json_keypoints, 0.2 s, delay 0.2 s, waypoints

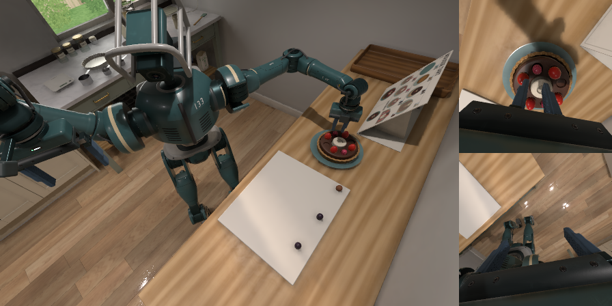R 310 -277 470, 0 0 -100, 0 -100 0, 110. L 274 605 110, 0 1 -100, 72 69 1, 27. Base. Camera 698 -22 833, -58 16 -80, 40 91 -11
{"right": {"points": [310.0, -277.0, 589.8, 310.0, -211.9, 469.9, 310.1, -341.9, 469.8]}, "left": {"points": [273.8, 604.5, 230.4, 291.0, 621.5, 110.5, 257.0, 588.8, 110.2]}, "base": [0.0, 0.0, 0.000]}

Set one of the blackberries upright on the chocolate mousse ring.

{"right": {"points": [310.6, -277.1, 588.7, 310.5, -212.0, 468.8, 310.6, -342.0, 468.7]}, "left": {"points": [336.4, 541.3, 241.8, 359.0, 559.0, 122.0, 314.3, 525.3, 121.7]}, "base": [0.1, -0.1, 0.000]}
